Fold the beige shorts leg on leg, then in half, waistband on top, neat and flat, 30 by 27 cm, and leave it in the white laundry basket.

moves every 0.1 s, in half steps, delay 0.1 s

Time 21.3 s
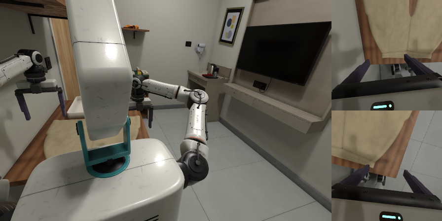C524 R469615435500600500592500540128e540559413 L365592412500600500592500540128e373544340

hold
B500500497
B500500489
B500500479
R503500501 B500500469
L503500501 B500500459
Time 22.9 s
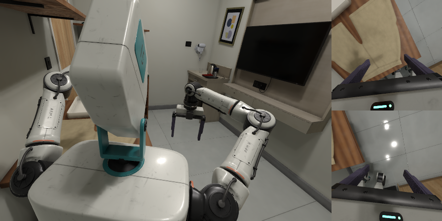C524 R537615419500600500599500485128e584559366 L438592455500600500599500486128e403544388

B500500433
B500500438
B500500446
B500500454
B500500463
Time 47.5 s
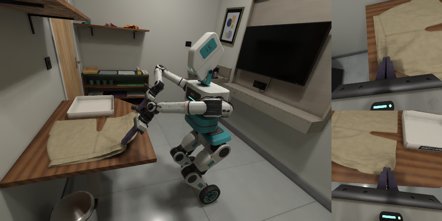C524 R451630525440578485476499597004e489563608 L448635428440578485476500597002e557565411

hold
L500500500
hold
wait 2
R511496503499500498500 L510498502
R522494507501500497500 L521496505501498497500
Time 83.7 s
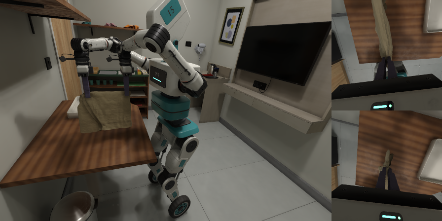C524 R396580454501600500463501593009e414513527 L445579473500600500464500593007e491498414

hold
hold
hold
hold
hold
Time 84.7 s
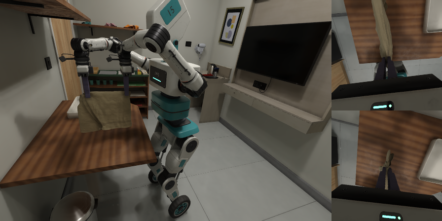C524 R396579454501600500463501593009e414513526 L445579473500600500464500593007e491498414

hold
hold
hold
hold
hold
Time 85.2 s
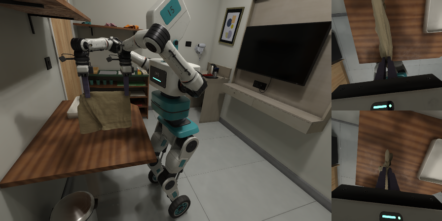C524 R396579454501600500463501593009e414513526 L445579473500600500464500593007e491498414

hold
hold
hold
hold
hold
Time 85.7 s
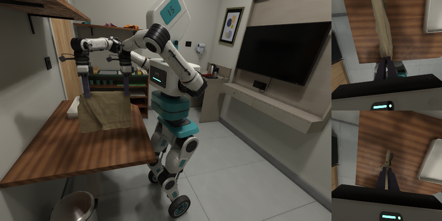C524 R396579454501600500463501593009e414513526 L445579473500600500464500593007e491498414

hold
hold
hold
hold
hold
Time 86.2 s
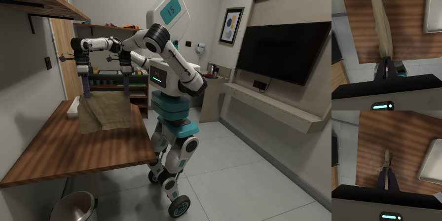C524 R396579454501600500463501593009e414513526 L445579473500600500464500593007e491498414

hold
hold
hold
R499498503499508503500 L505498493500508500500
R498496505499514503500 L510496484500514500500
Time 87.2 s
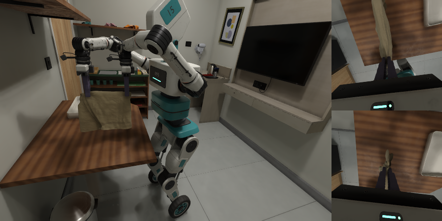C524 R396579456500600499478500598009e414512529 L447579467500600500478500598007e493500408

R501498511500522500500 L508498471499522498500
R502498513500524500500 L507498470500524500500
R504496512500526500500 L508498467500524500500e518508473
R505498511500526500500 L507498465500526500500e516508474
R506498512500526500500 L506498463499526498500e515512472
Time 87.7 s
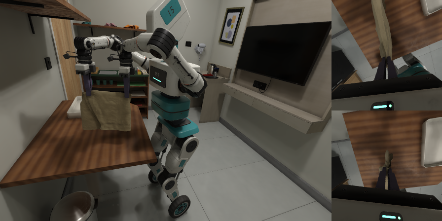C524 R396578458500600500500500600008e414510532 L449578459500600500500500600007e496502401

R507498514500526500500 L503498462499526498500e513514473
R509498513500526500500 L503500462500528500500e513516473
R511498512500528500500 L502498463500528500500e514514475
R513498512500528500500 L502498463499528498500
R513498512500528500500 L500498464499528498500
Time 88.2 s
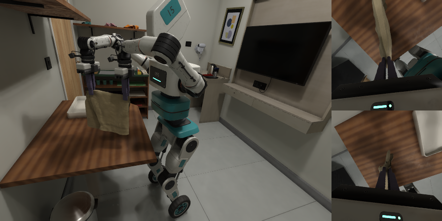C524 R399578462500600499525501597008e415507536 L450578448500600500526500597007e500506393

R515498512500528500500 L497498463500528500500
R517498511500528500500e510482511 L495498464500526500500
R517496511500528500500 L496498466500526500500
R516498510500526500500 L494498467500528500500
R518500509502526499500 L493498468500528500500
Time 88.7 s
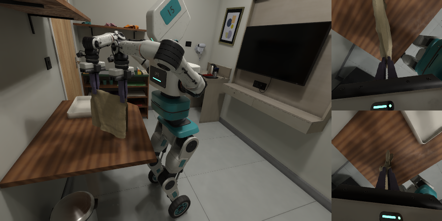C524 R403577465499600499550501586008e418504539 L449577439500600500550500587007e503511387

R520500508502526499500 L491498469498526501500
R519498506500524500500 L492498471498524501500
R519498506500524500500 L493498472499524498500
R519498506500524500500 L492498475499524498500
R519498506500522500500 L491498478500522500500e504504495
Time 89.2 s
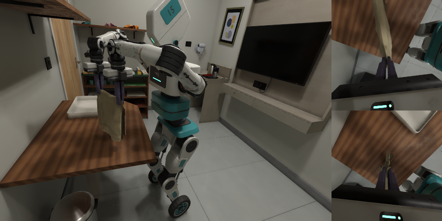C524 R408577467499600500570501572008e419501541 L447577430501600500569499572007e505515383

R518498504500520500500 L491498478500520500500
R520498503500518500500 L492498479498518501500
R517498503500518500500e513486500 L491500482498518501500
R517498503500518500500 L491500482500518500500
R514498502500514500500 L493498486500514500500
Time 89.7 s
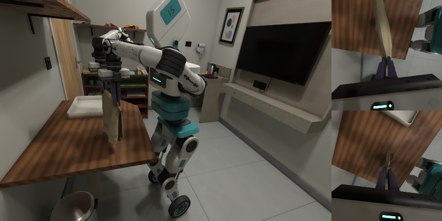C524 R413577468499600500582501557008e422498542 L444577425500600500582500557007e505517382

R509500500500508500500 L495498491500508500500
R503500501
hold
hold
hold
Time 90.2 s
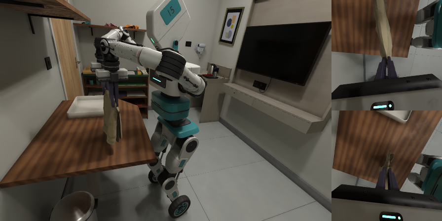C524 R415577468499600500586501552008e423497542 L443577422501600500586499552007e505518382

hold
hold
hold
hold
hold
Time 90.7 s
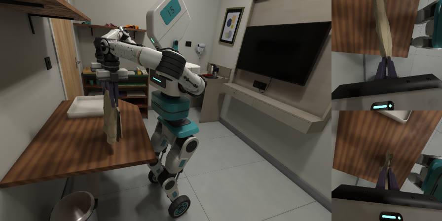C524 R415577468499600500586501552008e423497542 L443577422500600500586500552007e505518382

hold
hold
hold
hold
R500498500 L500498500
R500488500e502488499 L500490500e501486502
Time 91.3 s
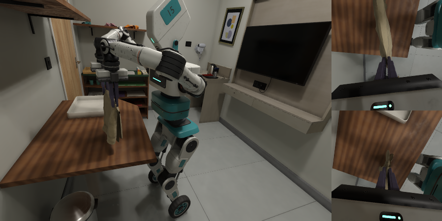C524 R415577468499600500586501552008e423497542 L443577422500600500586500552007e505518382

R500476500e502476499 L500476500e501474502
R500472500e499472498 L503472501e500470500
R501480502e499480498 L503480501e500480500
Re500492500
hold
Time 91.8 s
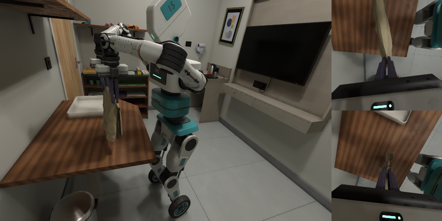C524 R416572468499600500586501552008e423492542 L443572423500600500586500552007e505512382

hold
R500498500 L500498500
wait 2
B496500500
B488500500
B477500500
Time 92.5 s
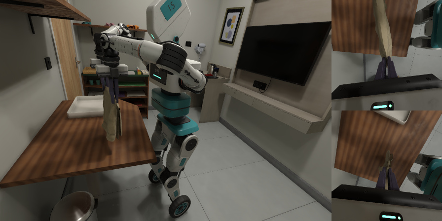C524 R416572468499600500586501552008e424492542 L443572423501600500586499552007e506513382

B466500500
B457500500
B449500500
B443500500
B438500501
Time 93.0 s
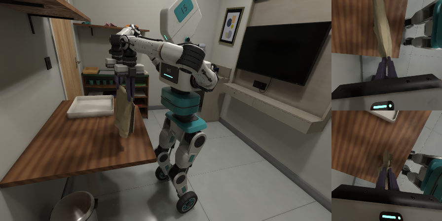C524 R435572480499600500586501552008e441492552 L463572435501600500586499552007e522513392

B436500501
B435500500
B436500500
B439500500
B444500500
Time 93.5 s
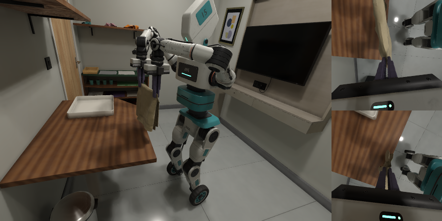C524 R466572498499600500586501552008e471492570 L494572453500600500585500552007e553513411

B450500500
B458500500
B468500500
B478500500
B489500501
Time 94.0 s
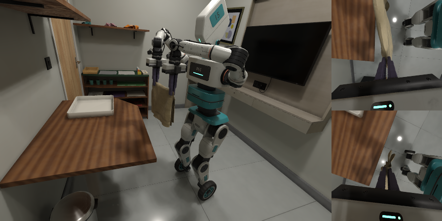C524 R487572511499600499586502552008e493492584 L514572466500600500585500552007e575512424

B497500499
B501500495
B501500489
B500500484
B499500478
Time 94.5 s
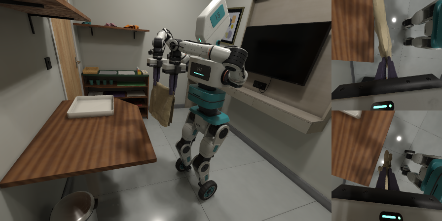C524 R487572513499600500587501550008e496492587 L513572468500600500587500550007e576513426

B499500472
R499500503 L498500501500502500500 B499500467
B500500463
R498498501500502500500 B500500458
R500498500 B500500452
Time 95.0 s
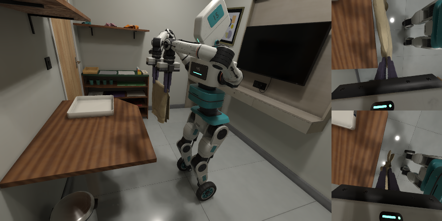C524 R484572527499600500592501539008e502492598 L505572478500600500592500539007e563513429

B500500448
R501500502 B500500444
B500500440
B500500436
L501498502 B500500432
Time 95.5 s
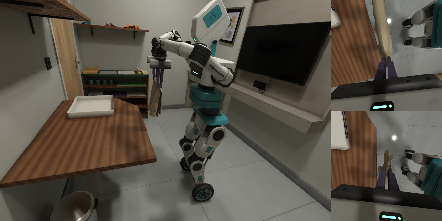C524 R483572551499600500598501518008e515492616 L493572499501600500598499518007e539513438

R501498502 B500500429
B500500426
B500500424
B500500422
B500500420
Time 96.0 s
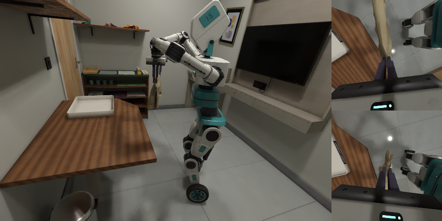C524 R490572582499600500599501489008e538492635 L484572529501600500599499489007e512513457

B500500418
B500500417
B500500416
B500500416
B500500416
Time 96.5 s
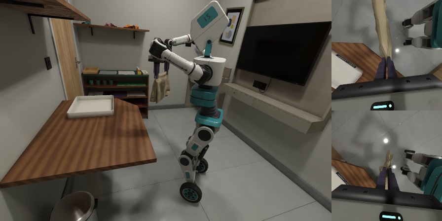C524 R507572613499600500591501458008e569492648 L486572565501600500591499458007e489513487

B500500416
B500500417
B500500419
B500500420
B500500422
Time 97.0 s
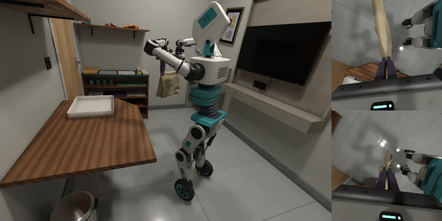C524 R534572637499600501573501432008e604492650 L498572598500600499573499432007e476513523

B500500424
B500500426
B500500429
B500500433
B500500436
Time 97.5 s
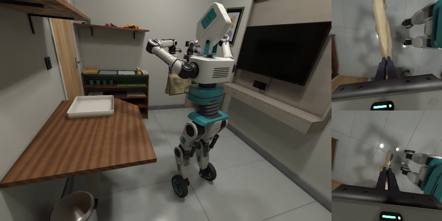C524 R563572650499600501551501414008e634492643 L517572623500600499551499414007e476513558

B500500440
B500500444
B500500448
B500500453
B500500458
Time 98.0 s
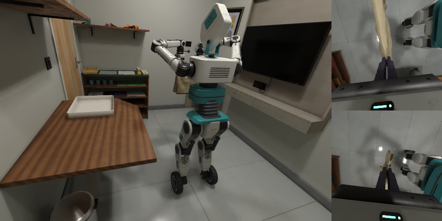C524 R587572654500600501531501405008e655492631 L536572638500600499531499405007e482513584

L497500499 B500500463
B500500468
R498500501 B500500473
B500500478
B500500484
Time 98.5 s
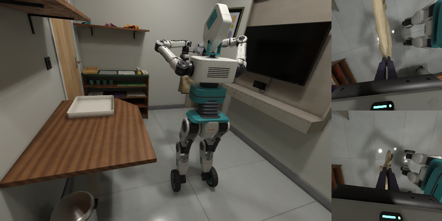C524 R601572654500600501518501402008e667492622 L549572644500600500518500402006e488513599

R499498498 L497498499 B500500490
B500500495
B501500501
B504500507
L500500500 B508500513
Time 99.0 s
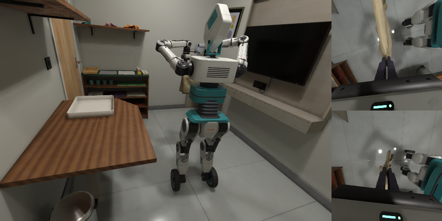C524 R603572654500600501516501401008e669492619 L551572645500600500516500401006e490513603

B511500519
B514500526
R498500501 B518501532
L497500499 B521501537
B524501542
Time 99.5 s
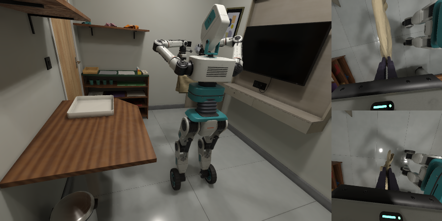C524 R591572662500600501525501403008e661492632 L540572648500600500525500403006e484513600

B527501548
B530501553
B532502558
B535502562
R497498499500498500500 B537502566
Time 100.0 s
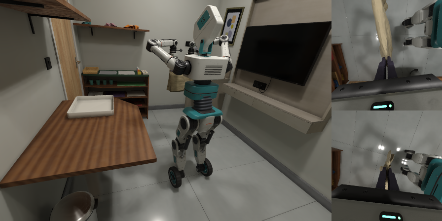C524 R563572675500600501544501410008e639492658 L515572651500600500544500410006e471513593

L499500498498498501500 B539503570
B541503573
B542503576
B543503578
L499498498 B545503580
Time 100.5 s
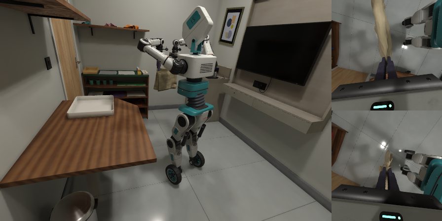C524 R520572683499600501568501427008e599492687 L482572646500600499568499427006e456513579

B546503582
B546504583
B546504583
B546504583
B546503583
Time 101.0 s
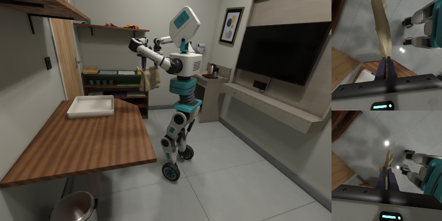C524 R472572677499600501587501452008e546492706 L447572630501600499587499452006e444513558

B546503582
B545503580
B544503578
B543503576
B541503574
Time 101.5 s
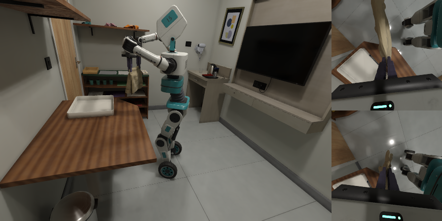C524 R429572657499600500598501481007e490492707 L420572605501600499598499481006e439513535

B539503571
R502498499500500500500 B537503567
B536502563
B533501559
R501500502 B530501554
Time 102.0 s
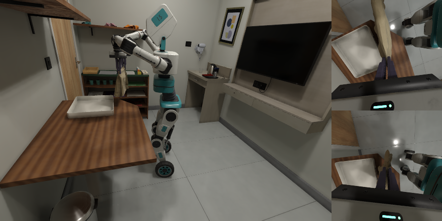C524 R400572630499600500600501507007e444492694 L404572577501600500600499507006e440513514

L501498502 B527501549
B525501544
B522501539
B518501533
B515501527
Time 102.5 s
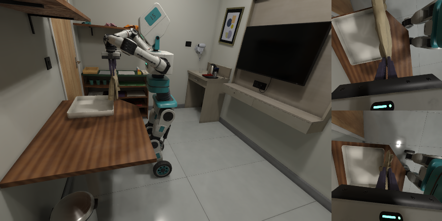C524 R384572609499600500597501524007e415492678 L397572557501600500597499524006e444513501

B512500521
B508500515
R500498504 L499500503 B505500508
R502498504
hold
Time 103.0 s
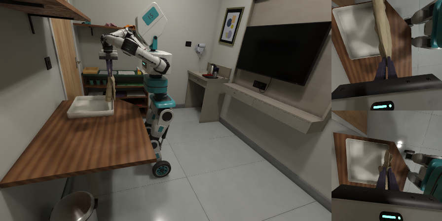C524 R380572601499600500595501530007e405492671 L396572550501600500595499530006e447513496

hold
hold
hold
hold
hold
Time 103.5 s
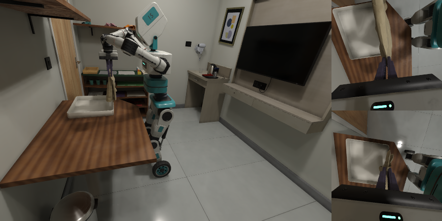C524 R380572601499600500595501530007e405492671 L396572551501600500595499530006e446513497

hold
hold
hold
hold
hold
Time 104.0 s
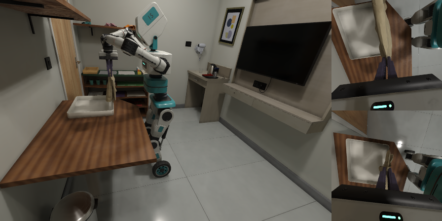C524 R380572601499600500595501530007e405492671 L396572551501600500595499530006e446513497

hold
hold
hold
hold
hold
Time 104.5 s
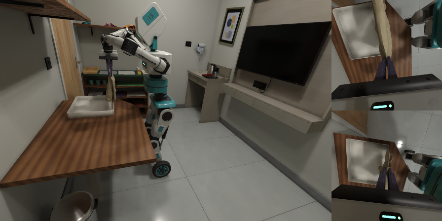C524 R380572601499600500595501530007e405492671 L396572551501600500595499530006e446513497

hold
hold
hold
hold
hold
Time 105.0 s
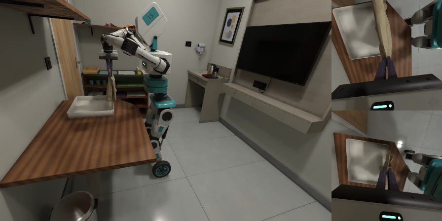C524 R380572601499600500595501530007e405492671 L396572551501600500595499530006e446513496

hold
hold
hold
hold
hold
hold
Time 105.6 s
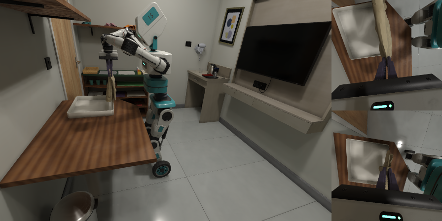C524 R380572601499600500595501530007e405492671 L396572551501600500595499530006e446513496

R487500496499500503500 L487500496499500503500
R473498491498500505500 L473500491498500505500
R468500490498500505500 L468500490498500505500
R465500489498498505500 L467500488497498508500
R462500488497498508500 L464500487497500508500
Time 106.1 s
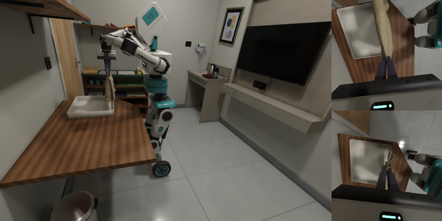C524 R375572599496600499595504530007e404493670 L391572549498600499595502530006e445513497

R461498486497500508500 L459500485497500508500
R457500486497500508500 L456500484496500509500
R454500485497500511500 L456500484497500511500e494496510
R453500483497500511500e498502483 L454500485497498511500
R453500483497500511500 L453498483497498511500
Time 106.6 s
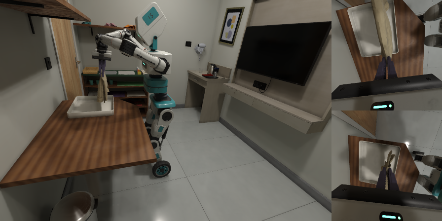C524 R363572596489599497595512530007e401495666 L379572545490599496595510530006e443514499

R449500483497500511500 L448500482497500511500
R447500484497498511500 L448502482497500511500
R448500482497498511500 L448502482497500513500
R448500482497500511500 L448500482496500513500
R448500482497500511500 L448500482495500512500
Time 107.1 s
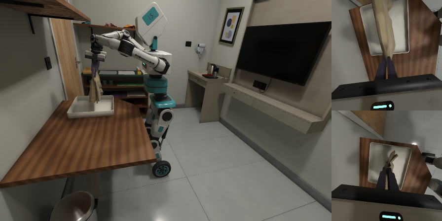C524 R349573591480598494593521530007e399498661 L365573541481598494593520530006e440516502

R446500483497500511500 L446502483495500512500e488502515
R446500483495500512500 L445502481497500513500e488502513
R446502483496500513500 L446502483497500513500
R448504482497500513500 L448504482495500512500
R449504483497500511500 L449504483495500512500
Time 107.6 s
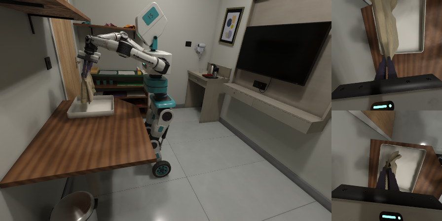C524 R335573586470595490591531529007e396502655 L350573536470595491591531529006e436517506

R450506485497500511500e486528485 L451506482497500511500
R452506484497500511500 L452506484497498511500
R453506483497500511500 L453506483497498511500
R454506485497500511500 L456508484497500511500
R457508486496500509500 L459506485497500511500
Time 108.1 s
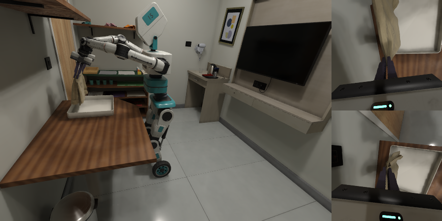C524 R321575582461591488587540528007e393509649 L337575532462592488587540528006e431521511

R460506487497500508500 L460506487497500508500
R465506489497500508500 L462506488497500508500e489504519
R465506489497500508500 L465506489497500508500e492508515
R468504490497500508500 L468504490497500508500e491512513
R473506491497500508500 L473506491496500506500e492508515
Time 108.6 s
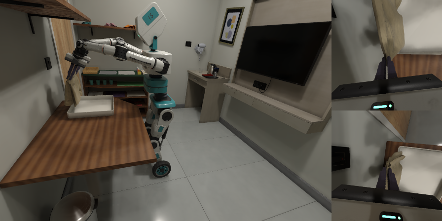C524 R310577579455588486584547526007e391515644 L326577528455588486584547527006e428525516

R484502495 L484502495e497506508
L495498498499500503500e500502500
hold
hold
hold
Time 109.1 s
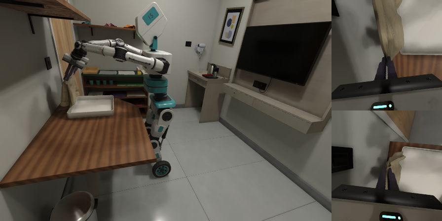C524 R306578577452587485583550526007e390517642 L322578527453587485583550526006e426526519

hold
hold
hold
hold
hold
